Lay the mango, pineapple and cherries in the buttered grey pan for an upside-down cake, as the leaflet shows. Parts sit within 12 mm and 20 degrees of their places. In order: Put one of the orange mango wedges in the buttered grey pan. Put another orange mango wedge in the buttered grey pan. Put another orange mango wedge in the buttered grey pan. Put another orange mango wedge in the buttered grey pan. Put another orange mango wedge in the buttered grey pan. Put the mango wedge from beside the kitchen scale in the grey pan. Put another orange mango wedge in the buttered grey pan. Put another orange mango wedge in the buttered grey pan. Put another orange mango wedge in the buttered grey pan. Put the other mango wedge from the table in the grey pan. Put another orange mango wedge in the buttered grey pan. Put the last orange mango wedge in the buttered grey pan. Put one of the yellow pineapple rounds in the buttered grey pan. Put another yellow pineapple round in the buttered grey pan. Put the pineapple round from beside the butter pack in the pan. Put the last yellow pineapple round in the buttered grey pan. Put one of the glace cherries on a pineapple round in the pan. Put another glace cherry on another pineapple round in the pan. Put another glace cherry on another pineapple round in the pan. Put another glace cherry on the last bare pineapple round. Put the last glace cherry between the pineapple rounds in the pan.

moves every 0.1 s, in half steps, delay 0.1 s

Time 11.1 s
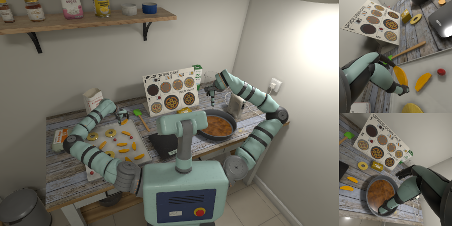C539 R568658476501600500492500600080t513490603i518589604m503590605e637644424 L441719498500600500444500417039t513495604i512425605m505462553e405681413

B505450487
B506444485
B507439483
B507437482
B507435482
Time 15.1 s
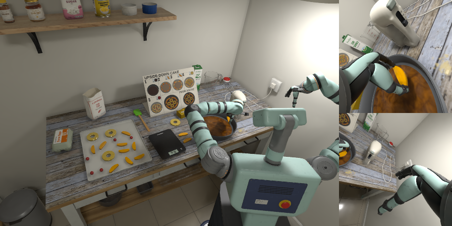C539 R675658478500600500508500600080t513490603i518589604m503590605e730643416 L614728514499600499502499400039t513495604i512425605m505462553e544678469

L501554497
L496536497
L498516496
L498504496
hold
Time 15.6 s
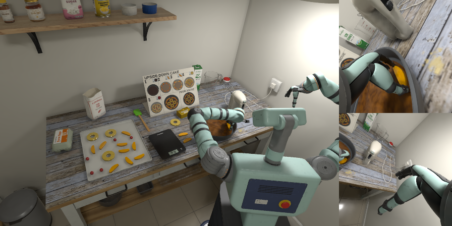C539 R675658478500600500508500600080t513490603i518589604m503590605e730643416 L615740514500600500504500400039t513495604i512425605m505462553e545683470

hold
Lt500494500i501506500
L499498498t500498500i500502500
Lt500501500i500499500
Lt500501500i500499500
Lt500502500i500498500
Lt500503500i500498500
Lt500506500i500495500m500500501
Lt500507500i500496500m500501505
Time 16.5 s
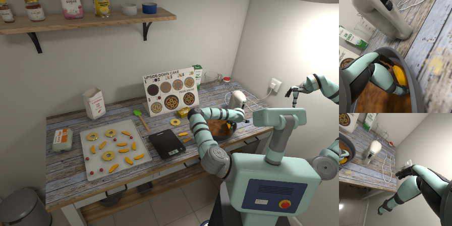C539 R675658478500600500508500600080t513490603i518589604m503590605e730643416 L615740514500600500504500400043t513498604i512422605m505462553e545683470

Lt500506500i500498500m500500505
Lt500502500m500500505
L499494498t500499500m500500505
L499476498
L497452499
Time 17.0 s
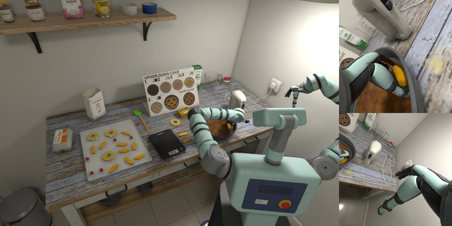C539 R675658478500600500508500600080t513490603i518589604m503590605e730643416 L615739514500600500504500400050t513503604i512419605m505463560e545682470

L486430503500506500500m500500501
L471418510500514500500m500500501
L450430516500524500500
L432446521500534500500
L425464520500538500500
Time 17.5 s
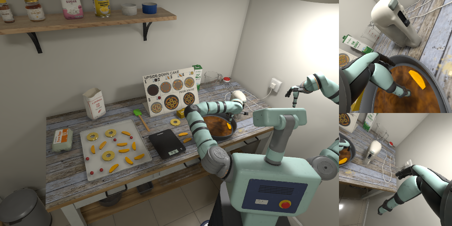C539 R675658478500600500508500600080t513490603i518589604m503590605e730643416 L607721517500600500490500400049t513503604i512419605m505463562e532676465

L426478517500538500500
L429484511500538500500
L431488505500538500500
L433492500500538500500
L436496497500538500500e458506470
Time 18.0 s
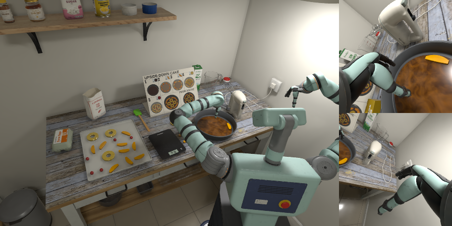C539 R675658478500600500508500600080t513490603i518589604m503590605e730643416 L590717521500600500458500409049t513502604i512419605m505463562e517678458

L437498491500538500500
L439498486498538501500
L440496479498538501500
L443496475500538500500
L445498470500538500500
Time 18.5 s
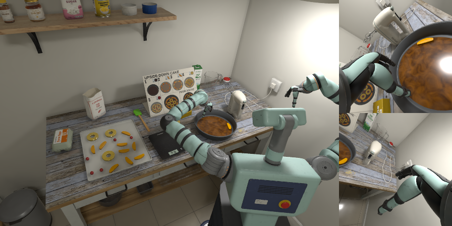C539 R674658478500600500508500600080t513490603i518589604m503590605e730643416 L572717518500600500428500430049t513502604i512419605m505463562e506680449

L446498464498538501500
L448498459498538501500
L450498454500538500500
L452500448498538501500
L453502443498538501500
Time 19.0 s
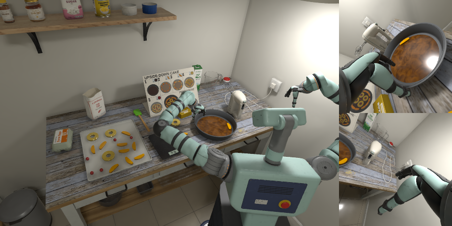C539 R674658478500600500508500600080t513490603i518589604m503590605e730643416 L556717507501600501407501463049t513502604i512419605m505463562e496681437

L459502440498538501500
L461504441498536501500
L470508448498528501500
L479508459498520501500
L488506477497512504500
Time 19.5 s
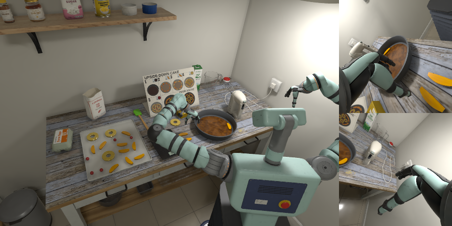C539 R674658478500600500508500600080t513490603i518589604m503590605e730643416 L545718493501600501400501493049t513502604i512419605m505463562e491679427

hold
hold
hold
hold
hold
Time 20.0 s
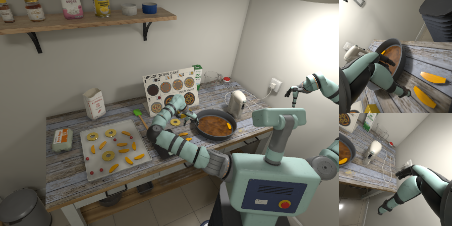C539 R674658478500600499508501600080t513490603i518589604m503590605e730643416 L544719491500600500400500496049t513502604i512419605m505463562e491679427

B499502501
B497509503
B495520506
L493498495501500497500 B492530509
B489539512
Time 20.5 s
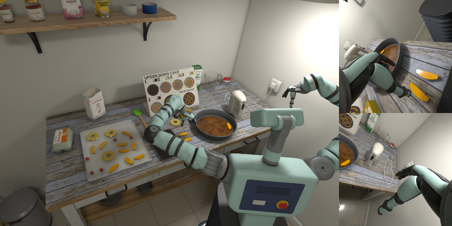C539 R669658478499600500507501600080t513490603i518589604m503590605e725643417 L538719489499600500400499495049t513502604i512419605m505463562e486679425

B486547515
B484553517
B483558518
B482561519
B481563519
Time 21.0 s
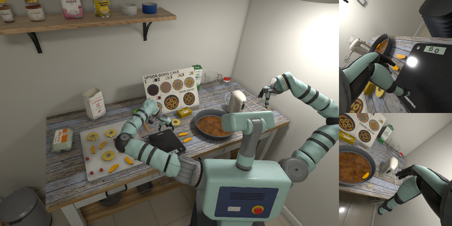C539 R627658474500600500500500600080t513490603i518589604m503590605e687643417 L496719476500600500401500488049t513502604i512419605m505463562e447679407

B481562519
B482561519
B484556518
B485551516
L507496501 B487544514
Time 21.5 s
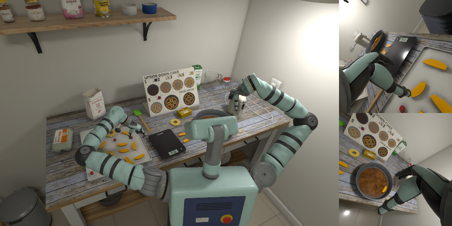C539 R585658467501600500493500600080t513490603i518589604m503590605e650643414 L455719460501600500402501481049t513502604i512419605m505463562e412679388

B490535511
B492526508
B495516505
hold
hold
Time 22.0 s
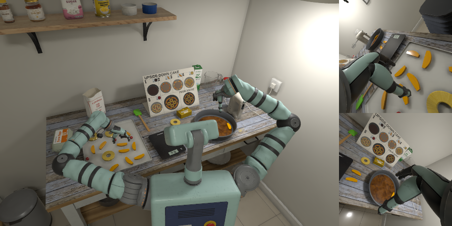C539 R570658463501600500490500600080t513490603i518589604m503590605e637644412 L440719452501600500402501479049t513502604i512419605m505463562e399679380

hold
hold
hold
hold
hold
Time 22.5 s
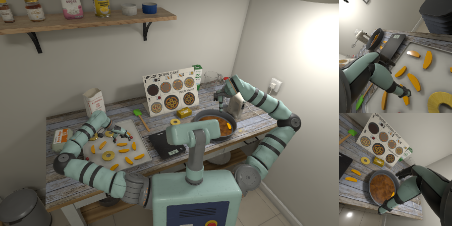C539 R571658463500600500490500600080t513490603i518589604m503590605e636643412 L440719453500600500402500479049t513502604i512419605m505463562e399679380

hold
L504500500
L505524502
L504550503
L504564503
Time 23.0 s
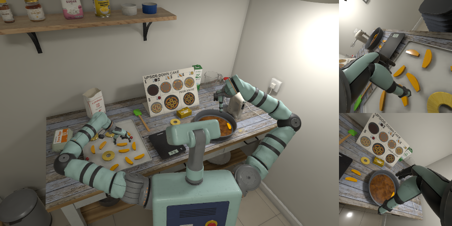C539 R571658463500600500490500600080t513490603i518589604m503590605e637643412 L441725454500600500402500479049t513502604i512419605m505463562e399681381

L504570503
L503558501
L502540499
L503520496
hold
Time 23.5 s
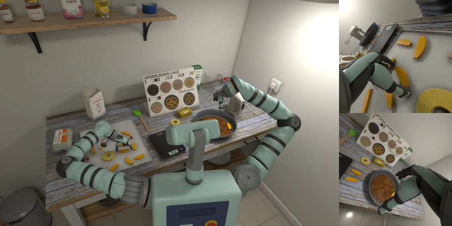C539 R571658463500600500490500600080t513490603i518589604m503590605e637643412 L442739454500600500402500479049t513502604i512419605m505463562e399687382

hold
Lt500497500i500504500
Lt500495500i500506500
Lt500495500i500506500
Lt500495500i500506500
Lt500499500i500502500
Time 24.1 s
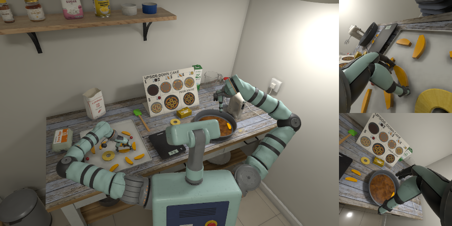C539 R571658463500600500490500600080t513490603i518589604m503590605e637643412 L442739454500600500402500479042t513498604i513424605m505463562e399687382

Lt500495501i500506501m500500499
Lt500491501i500509501m500500497
hold
L501496497i501508500m500500497
L501488497m500500497
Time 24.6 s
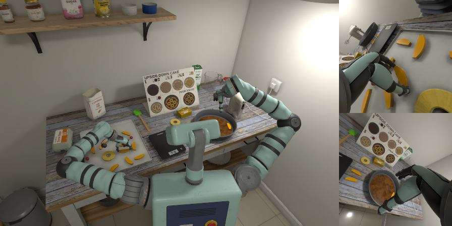C539 R571658463500600500490500600080t513490603i518589604m503590605e637643412 L442739454500600500402500479040t512497605i512426606m505463560e399687382

L502480499
L502468499m500500497
L502454499
L504436507498496501500
L509424518498492501500t501492500m500500498
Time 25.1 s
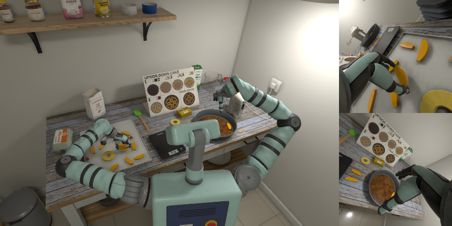C539 R571658463500600500490500600080t513490603i518589604m503590605e637643412 L442731454500600500402500478039t512497605i513426605m505463556e399683382

L523428538500484500500
L541442551500476500500
L564466533500474500500t501493500m500499498
L578488503503474501500e506488513
L570502478503482501500e501488497
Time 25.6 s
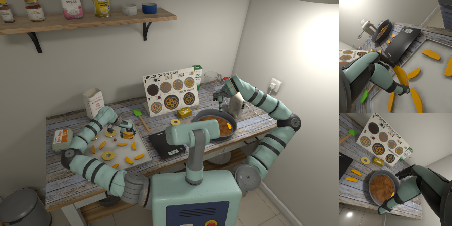C539 R571658464500600499490501600080t513490603i518589604m503590605e637643412 L453717464500600499408499460040t513497605i513426605m505462553e402681390

L552510465502490499500
L529508474
hold
hold
hold
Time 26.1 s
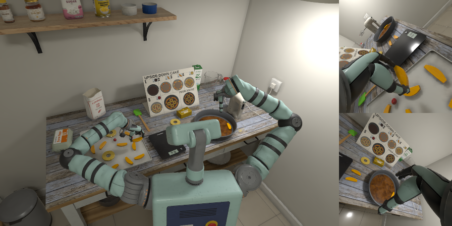C539 R571658463500600500490500600080t513490603i518589604m503590605e637643412 L462719459500600500411500454040t513497605i513426605m505462553e402680389

hold
B501495498
B504485495
B507474492
B510465489
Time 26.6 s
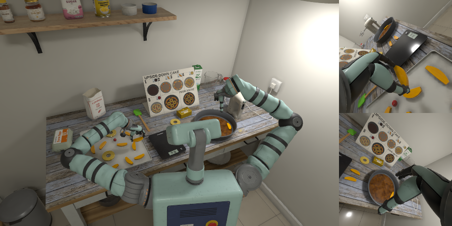C539 R575657464501600500491500600080t513490603i518589604m503590605e644643413 L466719460500600500411500455040t513497605i513426605m505462553e409680393

B512456487
B514449484
B515443482
B516439481
B517437480
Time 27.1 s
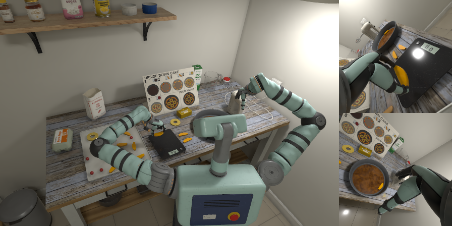C539 R610658471500600500497500600080t513490603i518589604m503590605e676643416 L501719474500600500408500460040t513497605i513426605m505462553e440680410

B517437480
B516438481
B515442482
B514447483
B512454485
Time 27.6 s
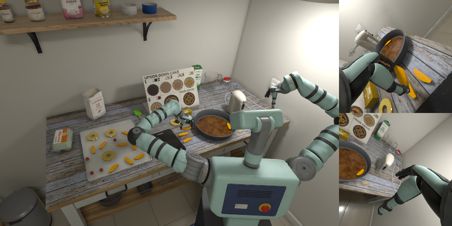C539 R653658477500600499505501600080t513490603i518589604m503590605e713643416 L544719488499600500406499467040t513497605i513426605m505462553e478680428

B510462488
B508472491
B505482494
B502492498
hold
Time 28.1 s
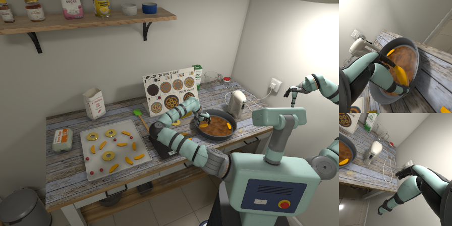C539 R674658478500600499508501600080t513490603i518589604m503590605e729642416 L566719493499600500404499471040t513497605i513426605m505462553e493680434

hold
hold
hold
hold
hold
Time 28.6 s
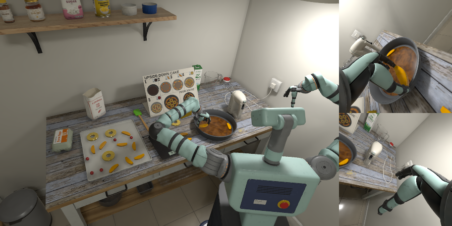C539 R673658478500600500508500600080t513490603i518589604m503590605e729643416 L565719493500600500404500470040t513497605i513426605m505462553e493680434

hold
hold
L516490510500494500500
L538486526500488500500
L558488536500480500500
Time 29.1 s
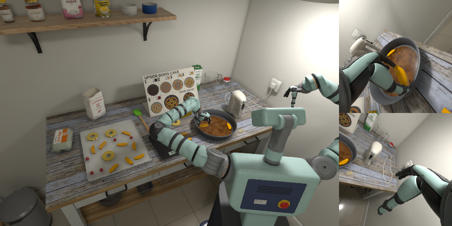C539 R673658478500600500508500600080t513490603i518589604m503590605e729643416 L567718495500600500405500468040t513497605i513426605m505462553e496681438

L577490537502472499500
L592492528502466499500
L601496514502464499500
L602506494502464499500
L600518477502466499500
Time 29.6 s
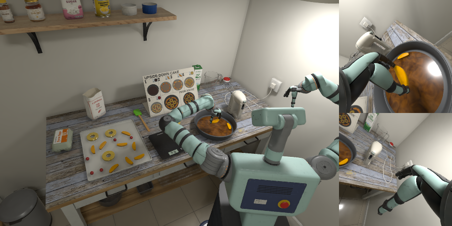C539 R673658478500600500508500600080t513490603i518589604m503590605e729643416 L591717502500600499418499442040t513497605i513426605m505462553e510681453

L586540466502470499500
L565562465502478499500t499493500
L538572474502488499500
L515570486502494499500
L504554494
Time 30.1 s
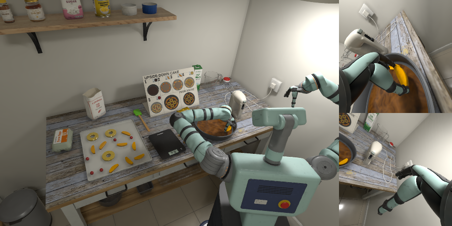C539 R673658478500600500508500600080t513490603i518589604m503590605e729643416 L608731495500600500432500427040t513497605i513426605m505462553e520686460

L498536496
L499518498
hold
L499500498
hold
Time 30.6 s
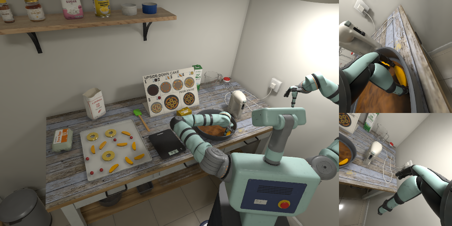C539 R673658478500600500508500600080t513490603i518589604m503590605e729643416 L608740495500600500433500426040t512497605i513427605m505462553e520691461

Lt501494500i500505500
Lt500498500i500502500
Lt500501500i500499500
Lt500501500i500499500
Lt500502500i500498500
Lt500502500i500497500
Lt500504500i500493500m500500501
Lt500505500i500492500m500501505
Li500493500
Lt501503500i500496500m500500505
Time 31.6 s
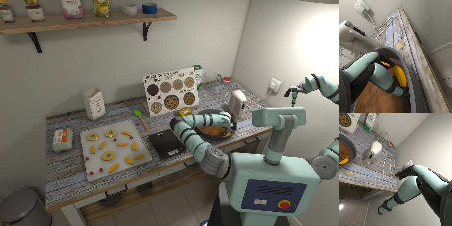C539 R673658478500600500508500600080t513490603i518589604m503590605e729643416 L608740495500600500433500426050t512503604i513418605m505463555e520692461

L499494498m500500505
L498476496t501498500i500502500m500500505
L499454498t500492501i500508501m500501502
L495434512t500488502i500511502m500500498
L487426527500502500500t500500499i500500499m500500501
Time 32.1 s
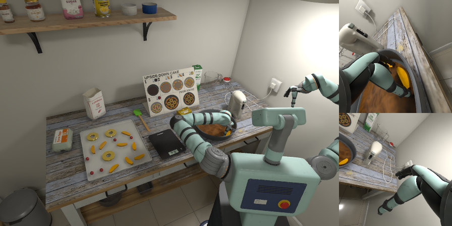C539 R673658478500600500508500600080t513490603i518589604m503590605e729643416 L608733495500600500433500426046t513501605i512421606m505463561e520686460

L474432551500506500500t500504499i500496499
L461444573500508500500t500506499
L450458583500512500500
L440472581500516500500
L429482573500520500500
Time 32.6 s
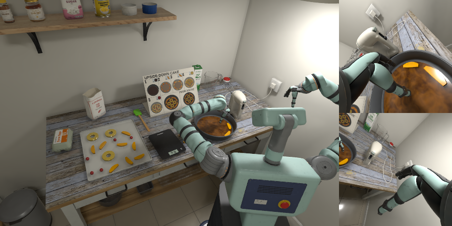C539 R673658478500600500508500600080t513490603i518589604m503590605e729643416 L598718514500600499427500432049t513503605i512419605m505463562e518682460

L419488561503524501500
L412492538503530501500
L407496515502536499500
L409498492500536500500
L415500473501536502500
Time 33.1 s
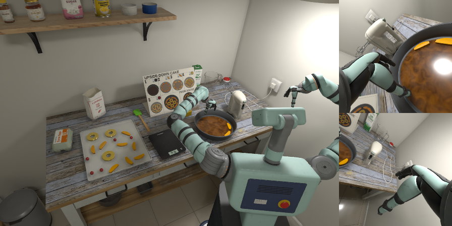C539 R673658478500600500508500600080t513490603i518589604m503590605e729643416 L575717525501600500411501455049t513503605i512419605m505463562e513686456

L419500458501536502500
L421500446501538502500
L427502438498536501500
L434504435498532501500
L449506443498526501500
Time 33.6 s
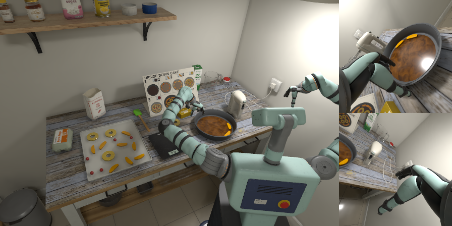C539 R673658478500600500508500600080t513490603i518589604m503590605e729643416 L553717513501600501401501487049t513503605i512419605m505463563e501687445

L467508456498520501500
L483506475
hold
hold
hold
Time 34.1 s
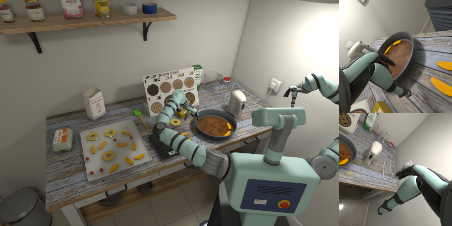C539 R673658478500600500508500600080t513490603i518589604m503590605e729643416 L546719505501600500400501499049t513503605i512419605m505463563e497687441

hold
hold
B499502501
B497509502
L498498496500502500500 B495519505
